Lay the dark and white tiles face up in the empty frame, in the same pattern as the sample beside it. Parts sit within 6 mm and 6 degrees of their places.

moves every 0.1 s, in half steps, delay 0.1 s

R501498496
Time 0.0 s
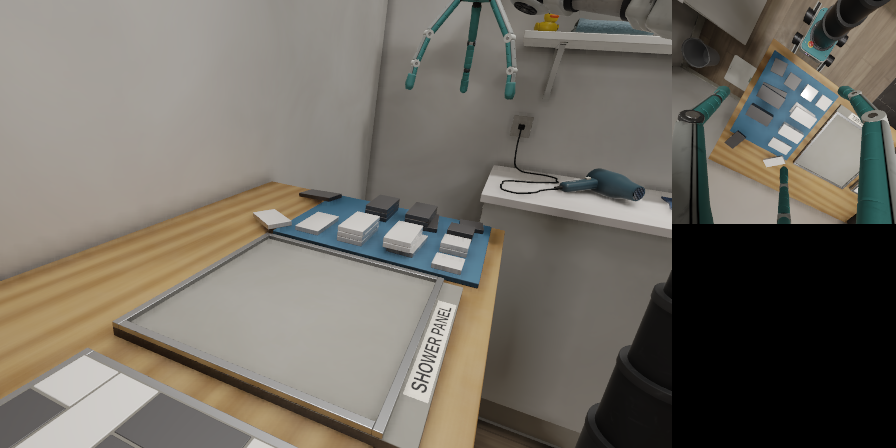C521 R558502447500600500464500407175t500404700i583548700m417548700e614443517

B503505500
B509516500
B517530500
B522541500
B524545500
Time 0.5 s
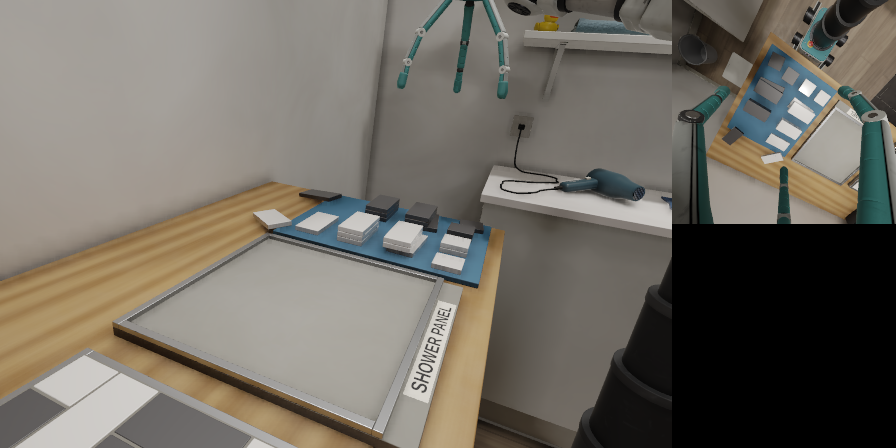C521 R549502441500600499464499407175t500404700i583548700m417548700e603443509

B522541500
B517529500
B508512500
hold
hold
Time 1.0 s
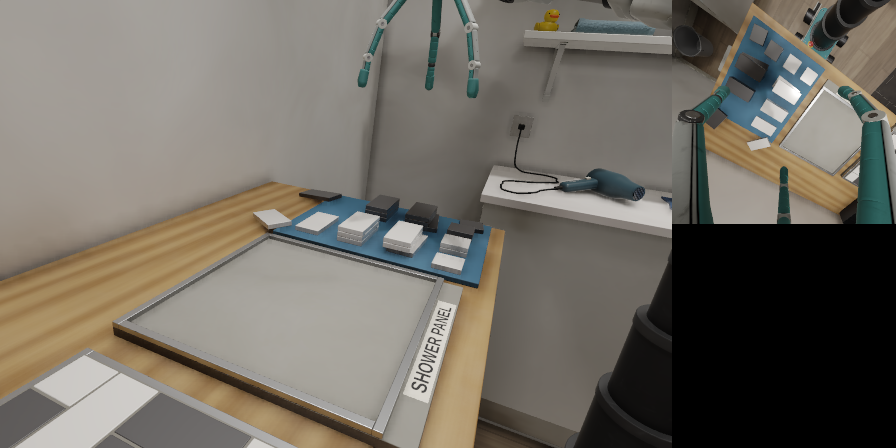C521 R536502427501600501464501407175t500404700i583548700m417548700e594444501

hold
hold
hold
hold
hold
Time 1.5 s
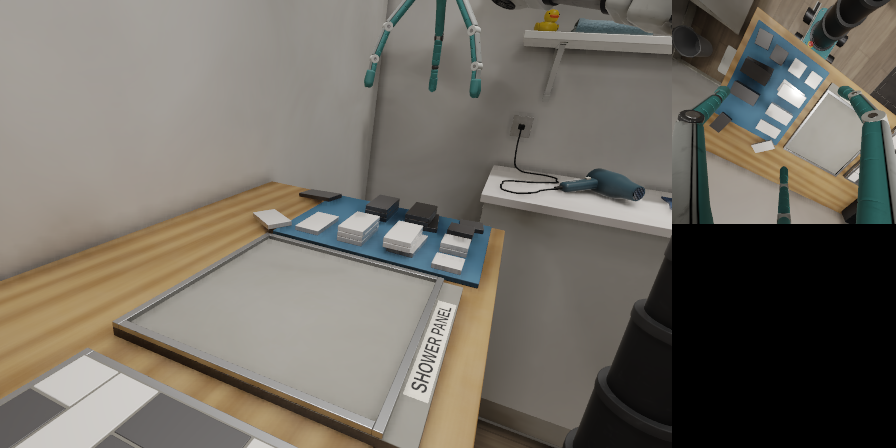C521 R538502431500600499464500407175t500404700i583548700m417548700e594443501

hold
hold
hold
hold
hold
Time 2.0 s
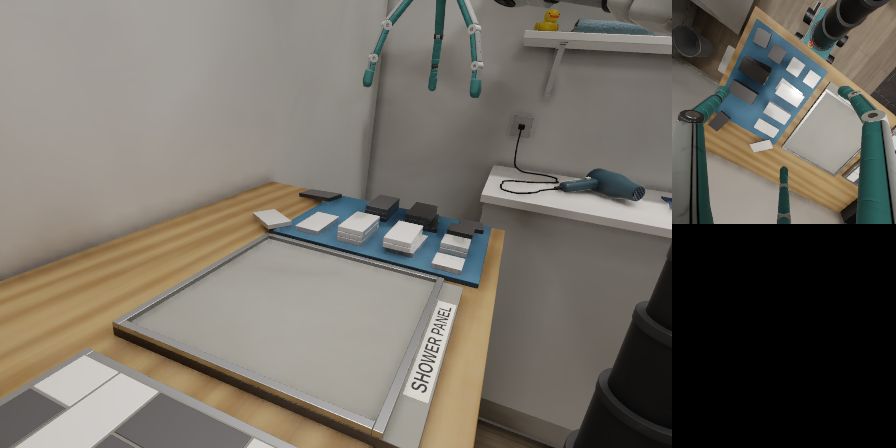C521 R538502430500600500464500407175t500404700i583548700m417548700e594443501

hold
R495498490500504500500
R485498481499510497500
R465498459494524494500
R442498437490540491500
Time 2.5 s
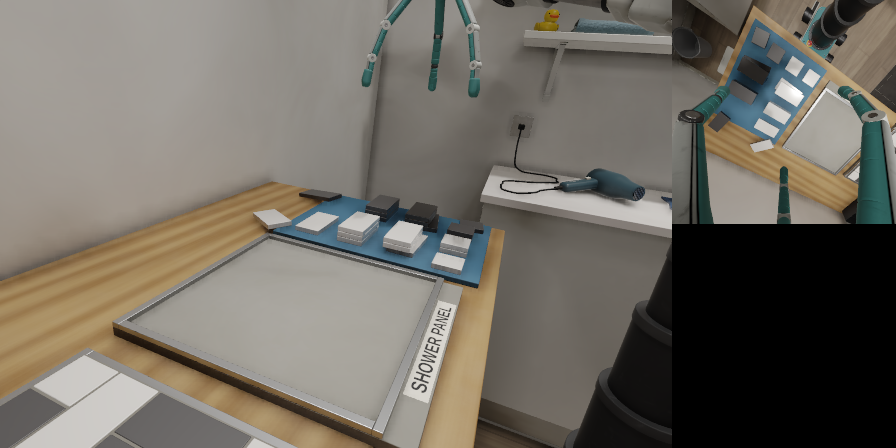C521 R536502428501600499460499408175t500404700i583548700m417548700e591443499

R419498413485556489500
R403500395481568488500
R394500386478574489500e422500429
R391500381477578493500
R391502381477580495500
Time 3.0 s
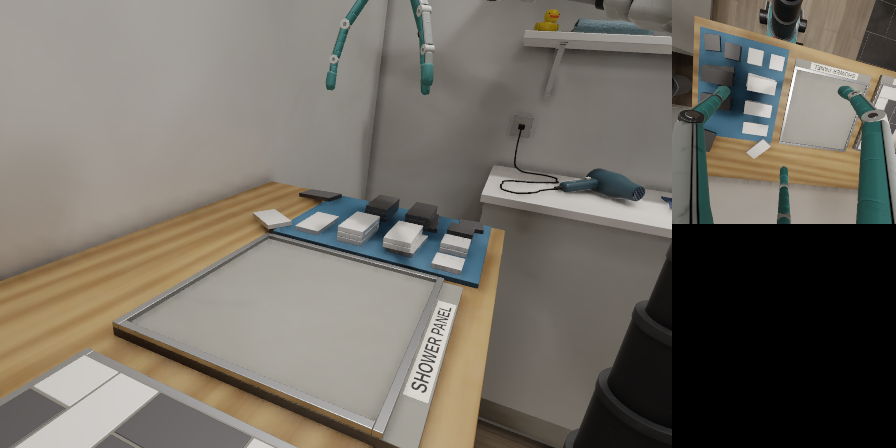C521 R518502409506599485425494434175t500404700i583548700m417548700e575443486

R392508379473580498500
R393520382473578500500e449522442
R399534383474576502500e458526449
R410542395475570505500
R424544408479560506500
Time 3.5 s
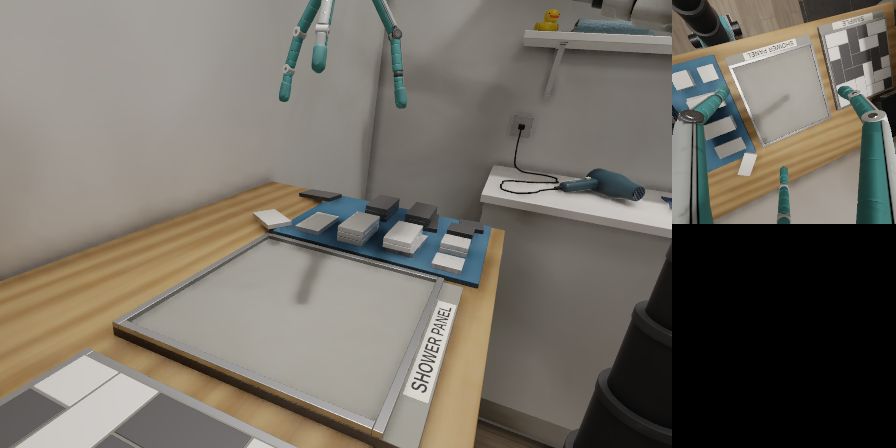C521 R496506386495595469403488481175t500404700i583548700m417548700e565446474

R444536432484544505500
R464526455490530505500
R481512473
hold
R498500493
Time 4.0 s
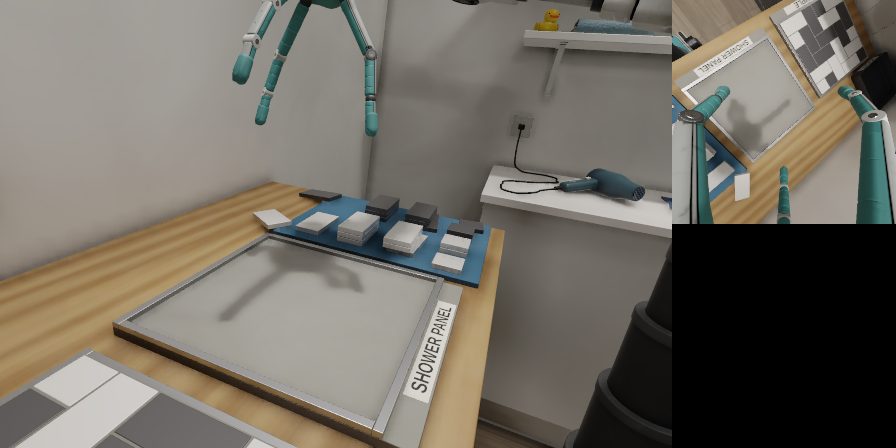C521 R488511377485592464401485502175t500404700i583548700m417548700e562450470

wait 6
R504498495
hold
hold
hold
hold
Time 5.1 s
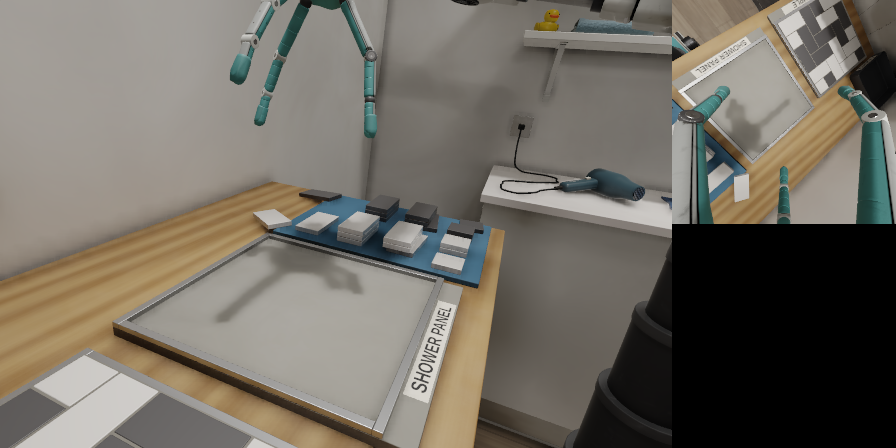C521 R488511377485592464401485502175t500404700i583548700m417548700e561450470

R499500504500498500500t500505500i495497500m505497500
R495506515503496499500t500511500i490495500m509495500
R488520538506492496500t500512500i490494500m510494500
R482536563509486492500t500511500i491495500m509495500
R472558592513480492500t500511500i491494500m510495500
R466576611516476490500t500511500i491494500m509495500e499534504
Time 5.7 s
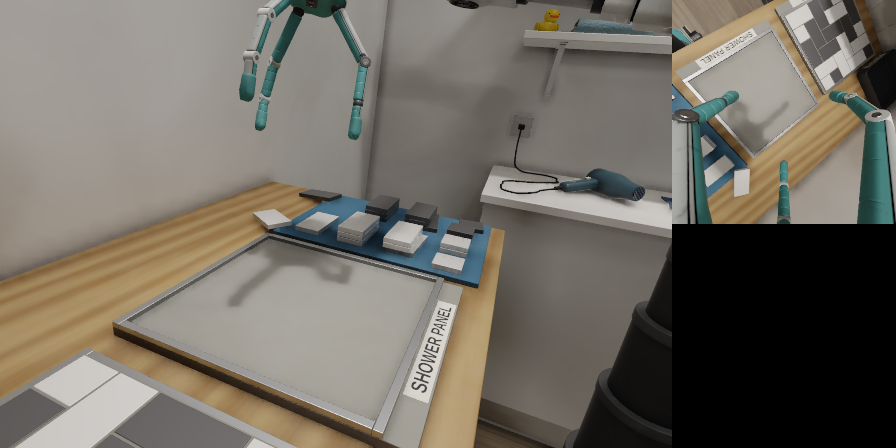C521 R486516385490594467401488496146t500421700i569540700m431540700e562452470

R462592624518474491500t500511500i491495500m509495500e494536498
R463600629518472489500t500511500i490495500m509494500e490540491
R462604631520472490500t500511500i490495500m509494500e487542481
R462604631520472490500t500511500i490494500m510494500e485546474
R462604631521470492500t500511500i490494500m510495500e483546467
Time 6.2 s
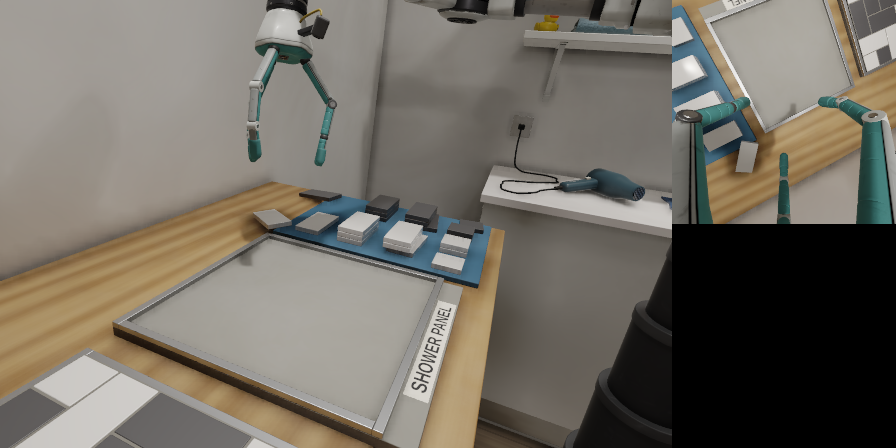C521 R479535411502597477403497477110t500439700i553531700m446531700e560460469

R465606629521470494500t500511500i490494500m510495500e476550459
R466600626521472494500t500512500i490494500m510494500e476546450
R468594618520474496500t500501500i499499500m501499500
R473580603518478495500t500512498i485491498m515491498
R480566582516482497500t500503500i498499500m502499500
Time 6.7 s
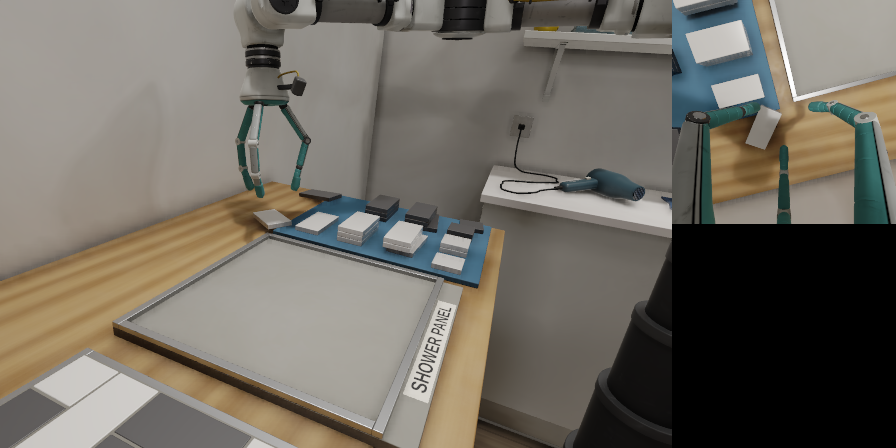C521 R473555436510599490409505460083t500452699i541524700m458524700e556469460

R486546556513486500500i497499500m503498500
R493530535
R496514520
hold
hold
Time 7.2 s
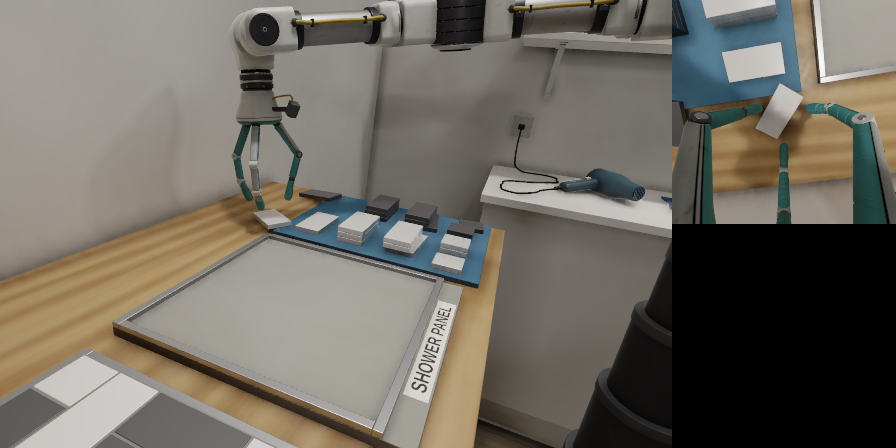C521 R471561445511599495411507454076t500455700i538522700m461522700e554473455

hold
hold
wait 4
R505496497
hold
hold
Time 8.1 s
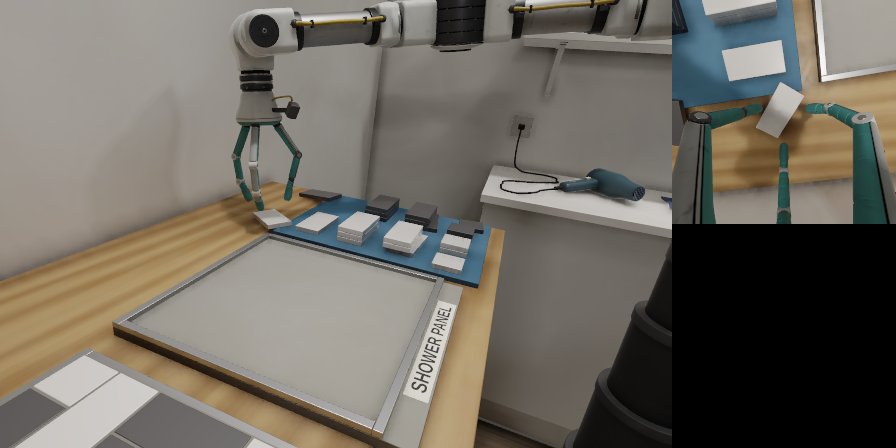C521 R471561445510599496411507454076t500455700i538522700m461522700e554473456

hold
R503496497501500498500
hold
hold
R503504497
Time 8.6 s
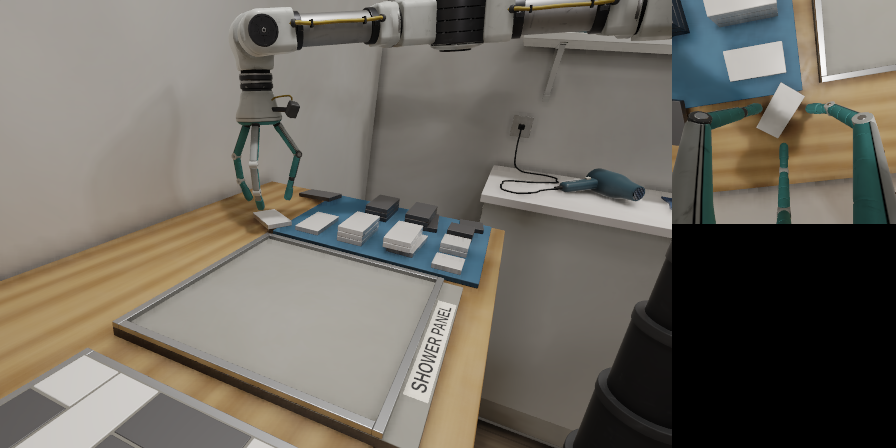C521 R471561445511599496411508454076t500455700i538522700m461522700e554473455

R503512499
R503524499
R505534497
R506540496
R508542496
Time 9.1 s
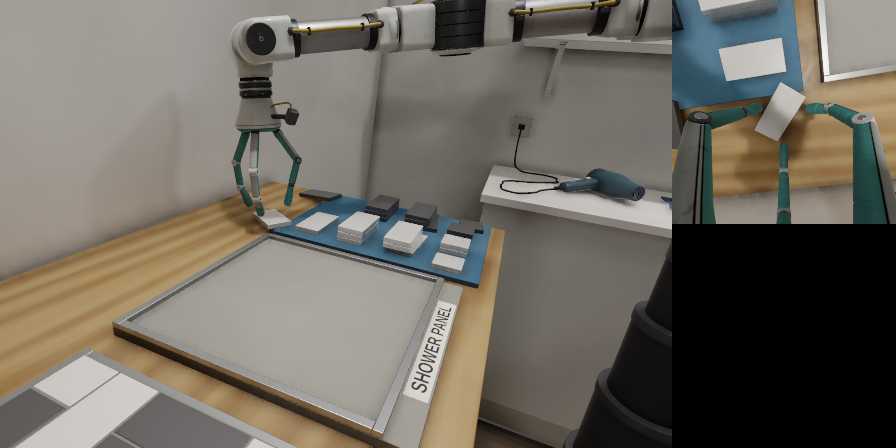C521 R471566445511599496411508454076t500455700i538522700m461522700e554476453

R508534496
R506522496
hold
hold
hold
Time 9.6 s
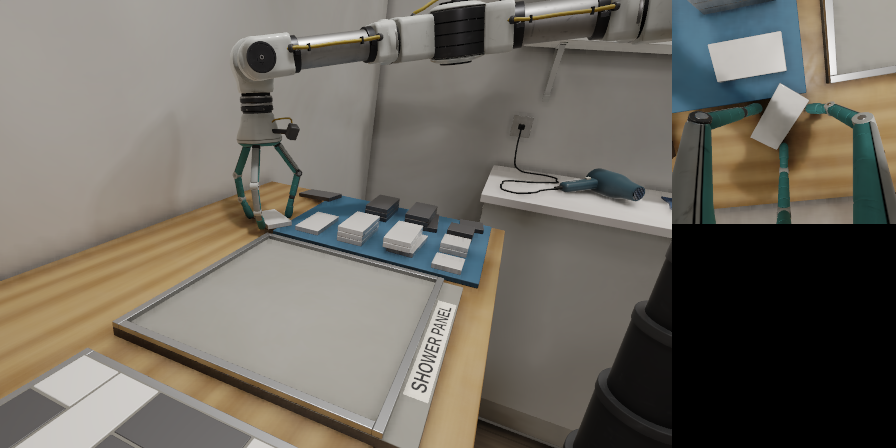C521 R471571445511599496411508454076t500455700i538522700m461522699e554478452

Rt500503500i498498500m503499500
Rt500505500i496497500m505498500
Rt500505500
Rt500505500i496498500m504497500
Rt500503499i496498499m503498499
Rt500506499i493496499m507496499
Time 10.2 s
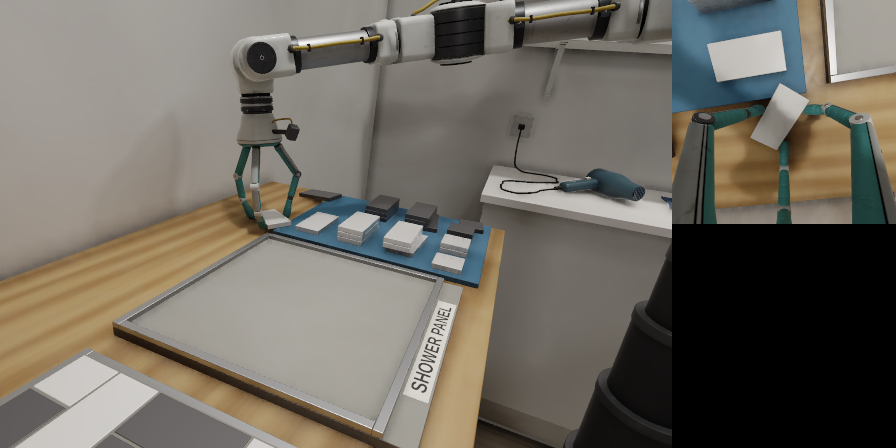C521 R471571445511599496411508454066t500460700i534520699m466520699e554478452

Ri494495499
Rt500507499i495495499m506495499
Rt500508499i496495499m503495499
Rt500507499
Ri497494499
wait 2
R511484491502502501500
R521468480502506501500m501495500e511476539
